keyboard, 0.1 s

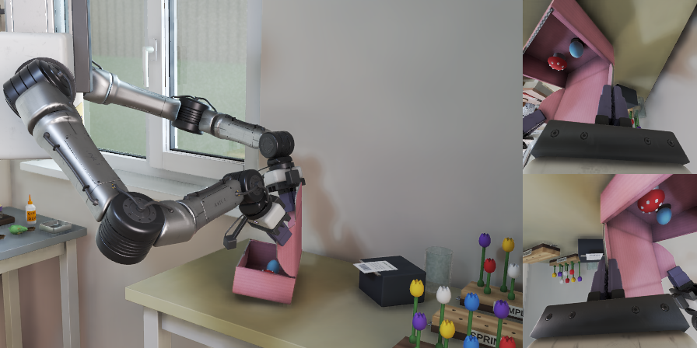R 57 462 1468, 53 75 40, -62 2 78, 2. L 88 459 1721, 24 93 -28, 80 -2 60, 2. Base. Camera 1573, 0 21 98, 100 -2 0

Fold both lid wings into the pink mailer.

R> a3 w3 e6 x2 L> a4 s3 k1 q6 l1 x2
